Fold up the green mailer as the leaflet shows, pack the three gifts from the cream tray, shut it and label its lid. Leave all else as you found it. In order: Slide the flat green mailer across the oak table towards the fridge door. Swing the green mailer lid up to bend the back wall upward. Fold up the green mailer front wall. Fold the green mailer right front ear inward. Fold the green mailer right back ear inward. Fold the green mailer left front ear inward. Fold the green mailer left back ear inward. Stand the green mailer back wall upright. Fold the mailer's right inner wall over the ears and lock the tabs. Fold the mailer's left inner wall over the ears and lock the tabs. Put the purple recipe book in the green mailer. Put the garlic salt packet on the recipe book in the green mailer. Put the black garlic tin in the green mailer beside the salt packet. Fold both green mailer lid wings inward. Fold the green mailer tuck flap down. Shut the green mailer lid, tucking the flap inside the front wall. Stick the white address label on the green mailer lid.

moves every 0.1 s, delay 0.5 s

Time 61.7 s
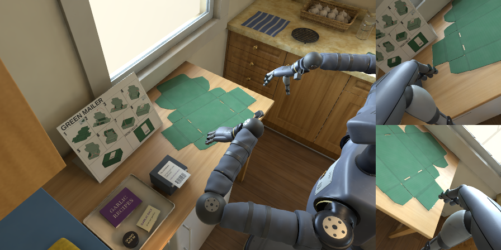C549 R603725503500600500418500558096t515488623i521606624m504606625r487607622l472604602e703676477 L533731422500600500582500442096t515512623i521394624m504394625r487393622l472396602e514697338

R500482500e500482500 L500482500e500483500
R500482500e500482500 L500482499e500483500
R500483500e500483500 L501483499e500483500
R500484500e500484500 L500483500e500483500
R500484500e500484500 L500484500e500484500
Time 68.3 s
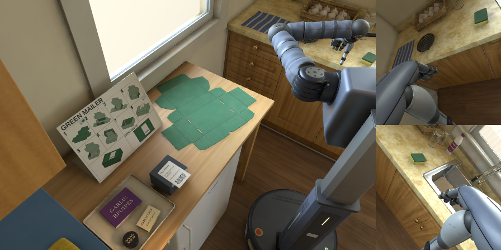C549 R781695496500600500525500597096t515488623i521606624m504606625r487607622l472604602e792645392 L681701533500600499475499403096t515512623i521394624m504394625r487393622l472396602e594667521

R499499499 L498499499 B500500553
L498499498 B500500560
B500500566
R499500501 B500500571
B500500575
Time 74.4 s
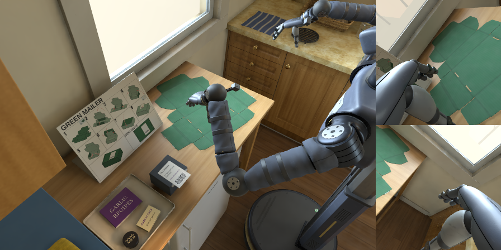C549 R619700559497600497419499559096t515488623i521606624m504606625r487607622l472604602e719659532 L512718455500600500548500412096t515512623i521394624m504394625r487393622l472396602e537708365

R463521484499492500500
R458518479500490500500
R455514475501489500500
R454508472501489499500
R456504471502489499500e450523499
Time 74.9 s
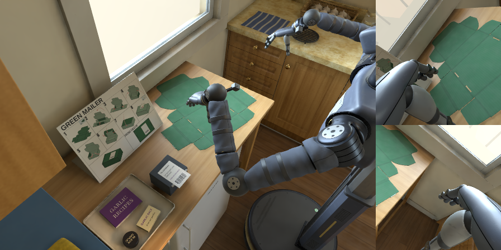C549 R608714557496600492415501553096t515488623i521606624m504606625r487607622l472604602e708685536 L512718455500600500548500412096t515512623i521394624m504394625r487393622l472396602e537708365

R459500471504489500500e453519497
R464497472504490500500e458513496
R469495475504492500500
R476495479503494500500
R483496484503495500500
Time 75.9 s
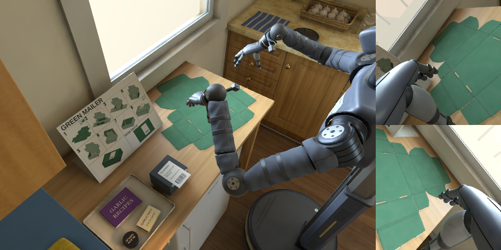C549 R570718532500600499402500522096t515488623i521606624m504606625r487607622l472604602e665705536 L512718455500600500548500412096t515512623i521394624m504394625r487393622l472396602e537708365

R500500500
Ri499500500m500496500
Ri497500500m500476497r500484501l500495502
Ri496500500m501449480r500456492l502471507
Ri495500500m502444456r502437465l506442492
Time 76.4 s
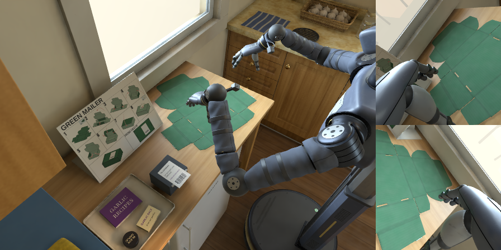C549 R569718531500600500402500521096t515488623i521606624m504606625r487607622l472604602e663705536 L512718455500600500548500412096t515512623i521394624m504394625r487393622l472396602e537708365

Rm502464456r503451448l507441464
Rm501486472r502477456l505465455
Rl502491467
Rm500499495r500500495l500501485
Rr500500498
Rr500500498 Lt505497501i500497499m500499500
Lt534476501i501487494m500492499r500497499
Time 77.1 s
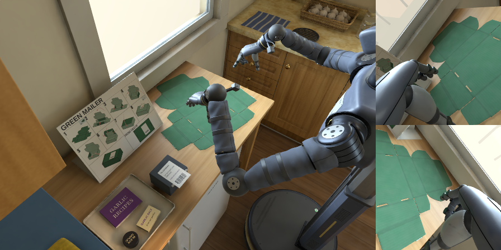C549 R569718531500600500402500521072t515488623i515605624m506545582r490541581l479540585e663705536 L512718455500600500548500412096t515512623i521394624m504394625r487393622l472396602e537708365

Rr500500498l500500499 Lt557446489i503478488m500478495r499488496l498496497
Lt554419469i505468477m500465486r497475488l494493495
Lt517410453i505474479m500468483r496472484l491487489
Lt486432460m500479486r496480486l490484486
Li501494494m501489491r498489491l493488489
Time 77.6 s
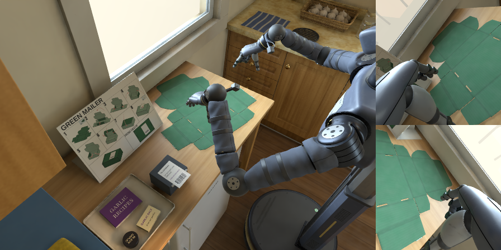C549 R569718531500600500402500521072t515488623i515605624m506544575r490540568l479539560e663705536 L512718455500600500548500412096t518510624i521393624m504393625r487393622l472396602e537708365

Lt489489493i499502501m500496497r499496496l497494494
Lt496505505i493522517m500521513r500507505l499500499
Lt494520512i490555528m499571516r502544518l502522513
Lt483534512i493579521m501599483r505586501l510561511
Lt471543502i497571508m502580456r506587464l515577482
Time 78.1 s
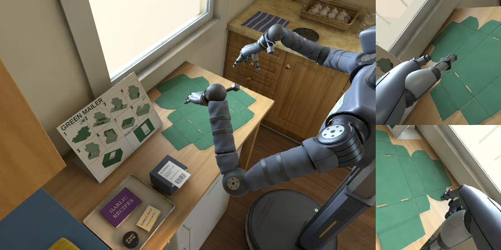C549 R569718531500600500402500521072t515488623i515605624m506544575r490540567l478539559e663705536 L512718455500600500548500412033t567405579i527360601m504353608r483362605l463383592e537708365

Lt470538496m502538453r505556447l513557460
Lt480525494i501516497
Lt490512496i500504499r501502485l504503483
Li500503499r501500495l501500494
Lt498501498l500500496
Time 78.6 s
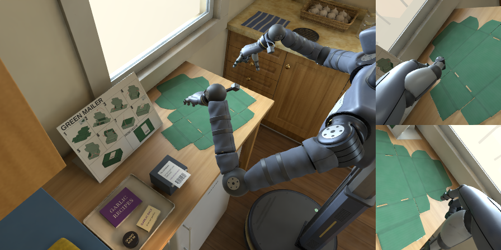C549 R569718531500600500402500521072t515488623i515605624m506544575r490540567l478539559e663705536 L512718455500600500548500412000t548422588i517423629m504437611r486425617l467421605e537708365

R494510505500499498500t500508502i500486502 L490504508500500504500t499501499r500500499
R484526516499499496500t500512501i500483498 L471512523499500511500t498501498
R477539523499500495500i500484496 L457518534498499515500t499501499
R477544524499501495500t500510499i500488487 L452521538498499517500
R482544519499500496500t500509494i501488485 L453521538499499517500
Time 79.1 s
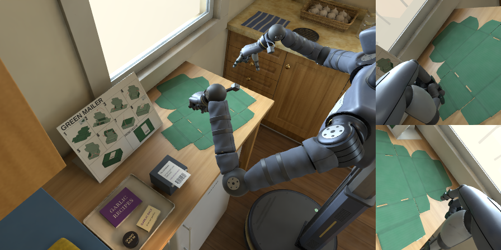C549 R569718531500600500402500521072t515488623i515605624m506544575r490540567l478539559e663705536 L512718455500600500548500412000t523455582i517451625m506456575r490460567l478462562e537708365

R489541513500500497500t500512487i501490488 L455521535499499517500
R495540508t500512484i500497494 L459524531499499516500
R499539506500500500500t500510487i500499498 L465531526499499514500
R501539504500500500500t500507497i501494498m500500498r500501498 L474537519500499510500
R501538504t500501498i500499500m500500499r500500499 L483542510500499506500
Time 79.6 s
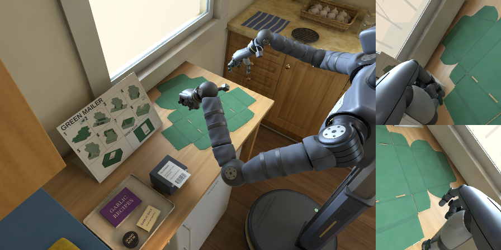C549 R560734540508600498402508520046t515502624i515583617m506544575r490540567l478539559e655709532 L493726469479598497548508413000t521456580i517452625m506456575r490460566l477461560e536707379

R501529502t500502499i500497500r500500499 L490545503
R501514500t501508496i501494498m500500498r500500498l501500498 L494545500
Rt500499500i500501500m500500501r500500501l501500500 L498535500
Rt500499500r500500501 L499517500
Ri499506502l500500501 L500503500
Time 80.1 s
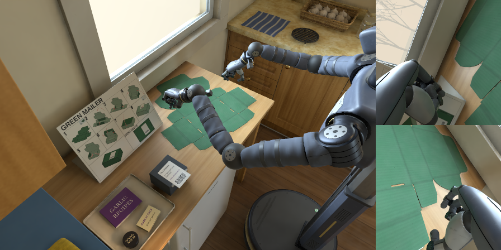C549 R558756544511599498403511520025t516518608i517573607m506544574r490540566l478539559e655715528 L474741482458591494547516413000t521456580i517452625m506456574r490460566l477461560e540709392

hold
hold
hold
R500507500 L500507500
R500514500 L501514500
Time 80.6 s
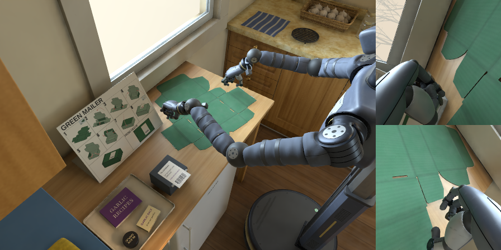C549 R558761544510599498403510520024t516519607i517574607m506544574r490540566l479539559e655716527 L471758483457590494547517413000t521456580i517452625m506456574r490460566l477461560e543713395

R500518499 L502518500
R500516497 L502515499
R500510492 L507509497
R501503488 L512503496
R502501490 L509501496i500502500
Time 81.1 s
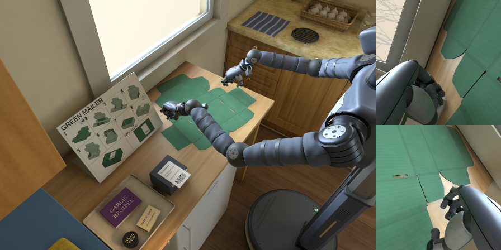C549 R558764544510599498403510520025t516519607i516575608m506544575r490540566l479539559e655717526 L472761482457590494547517414000t521456580i517452625m506456574r490460566l477461560e544713396

R503501495 L505501496500500500500
R508501495 L511501492e499505483
R515501491 L521501484i500499500
R522501488 L529501477
R525501486 L534500474
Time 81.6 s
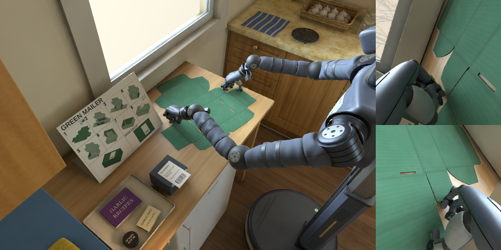C549 R559768541510599498403510520025t516519607i516575607m506544575r490540566l479539559e656719525 L475765481457590494547517414000t521456580i517451625m506456574r490460566l477461560e546717393

R526501486 L538500473i500498501
R527501485 L539501472
R528501485 L540501471
R528501484i500499501 L541501471
R527501484 L539501472
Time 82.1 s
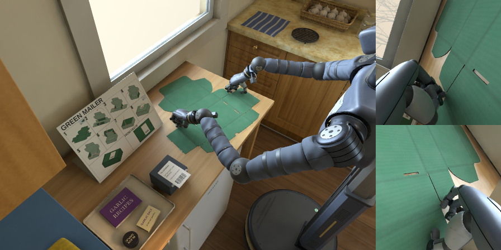C549 R567768536510600498403510520026t516519607i516576607m506544575r490540566l479539559e665721525 L487765472456590495547518413000t521456580i518454624m506456574r490460566l477461560e547723379

R524501486 L536501475i500501500e511503470
R521501488 L531501479
R517502490 L525501483
R510502494 L514501490i500502499
L505501496
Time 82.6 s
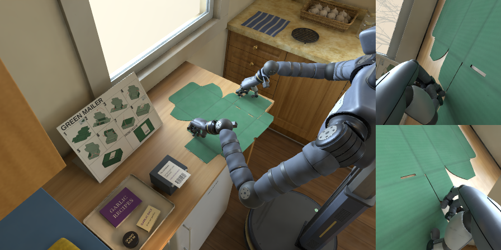C549 R581768528510600498403510520025t516519607i516575608m506544575r490540566l479539559e680721526 L508765458456590495547518413000t521456580i517451625m506456574r490460566l477461560e555729360

hold
Ri500501500
R500500501 L499499501i500503499
R498495504 L498492500
R494488509 L499482499i500501500
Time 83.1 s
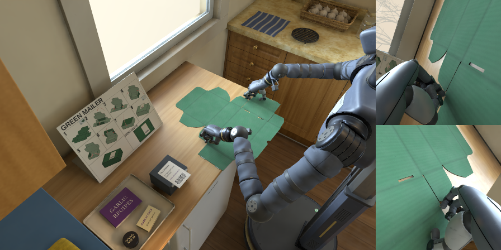C549 R588768524510600498403510520025t516519607i516575608m506544575r490540566l479539559e687720525 L518765450456590495547518414000t521456580i517452625m506456574r490460566l477461560e558729351

R485476513 L511472495501500499500
R476467516 L527468492502501498500i500498501
R465467521500498500500 L543478499504501496500
R455474524500496500500 L554492509506501493500
R446484526500494501500 L559501517507501491500e519518513
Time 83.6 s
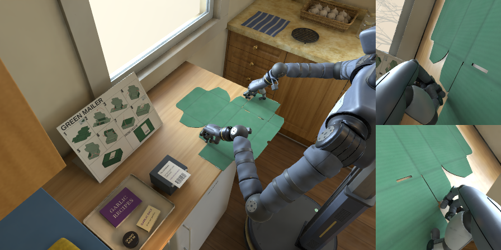C549 R587766526510599498403510520025t516519607i516575608m506544575r490540566l479539559e685719526 L518761450457590494547517413000t521456580i518454624m506456574r490460566l477461560e557728351

R442491528500493501500 L559503520507502491500
R441493528501492501500 L560504520508502491500
R444494526501493501500 L560504519508502490500
R455504521501494502500 L560504518508502490500
R468515516501496502500 L558505518508502491500
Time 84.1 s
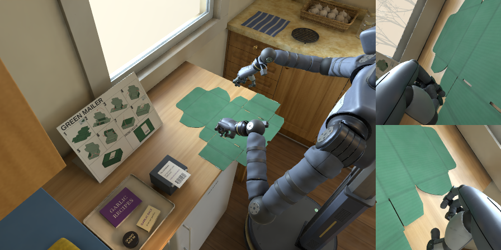C549 R566752537510599498402510515025t516519607i516576608m506544575r490540566l479539559e664715530 L541752452465594503547521414000t521456580i518452625m506456574r490460566l477461560e562732352

R484522510 L550510514506501493500e528513507
R494523505 L538515509504501495500
R500517501 L523519503503501497500
L511520499
R500500500 L502516498
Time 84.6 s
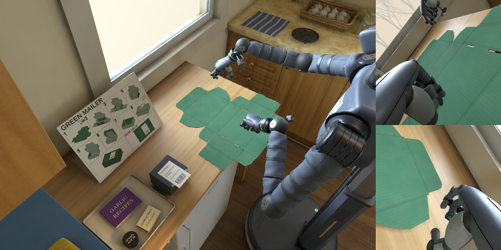C549 R540753549509600499400509503025t516519607i516576608m506544575r490540566l479539559e635706524 L574755463482597518548525416000t521456580i518452625m506456574r490460566l477461560e579743359

L500510499
L499506500
L499506500
L499507500
L499507500
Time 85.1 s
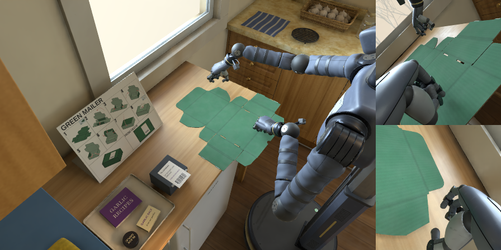C549 R539759550508600500400508503026t516519607i516576608m506544575r490540566l479539559e632707522 L585764465487597523549526417000t521456580i518452625m506456574r490460566l477461560e586745357

Li499499500
hold
hold
Li499498501
R501499500
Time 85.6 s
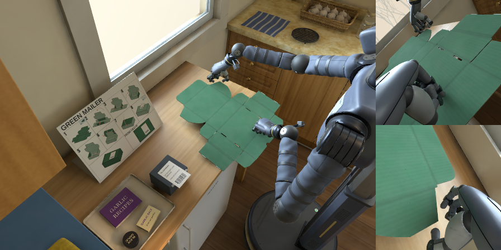C549 R539759550508600500400508503026t516519607i516576608m506544575r490540566l479539559e632707522 L585767465487596523549526417000t521456580i518453624m506456574r490460566l477461560e587745356

R505494497 Li499497501
R509489495
R511492492
R511498491
R509499492
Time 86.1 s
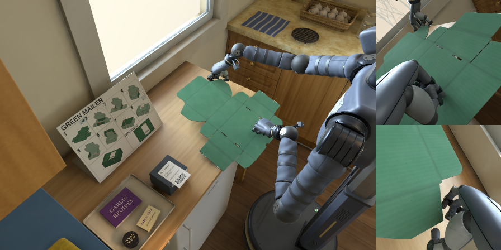C549 R539759550508600500400508503026t516519607i516576608m506544575r490540566l479539559e632707522 L585767465487596523549526417000t521456580i517453624m506456574r490460566l477461560e587745356

R507497495
L499499500
R501500499i500499500 L499495499
L499490500
L498487502i500501500
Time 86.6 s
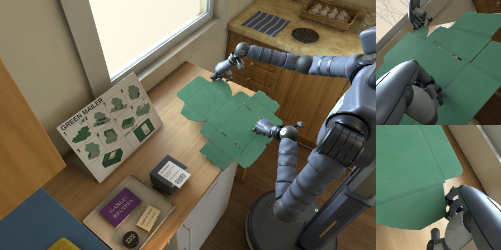C549 R544756547508600500400508503026t516519607i516576608m506544575r490540566l479539559e640710525 L585767465487596523548526417000t521456580i517452624m506456574r490460566l477461560e587745356

L495484510505501502500
L492484520510503505500
L491489528517505508500e493498502
L491495533522506511500
Ri500500499 L491499535524507512500
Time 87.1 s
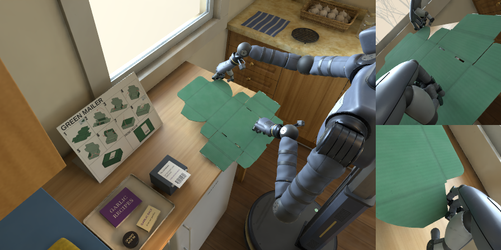C549 R545755546508600500400508503025t516519607i516575608m506544575r490540566l479539559e641710525 L584763465487597523549526417000t521456580i517451625m506456574r490460566l477461560e586745357

L493502533523507511500
L497511522516505508500
L500520511508503504500
L500518503
L500512500
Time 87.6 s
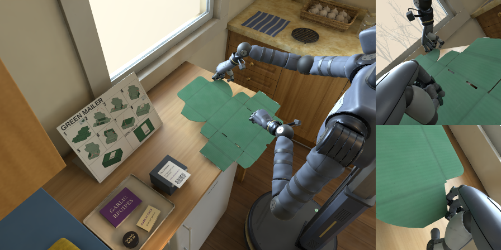C549 R545755546508600500400508503025t516519607i516575608m506544575r490540566l479539559e641710525 L579758481476582552535557426000t521456580i517452625m506456574r490460566l477461560e585745359

L500510499501500500500i500501500
L500510500e506501500
Ri500500501 L500508500
Li501504499
Li501505499
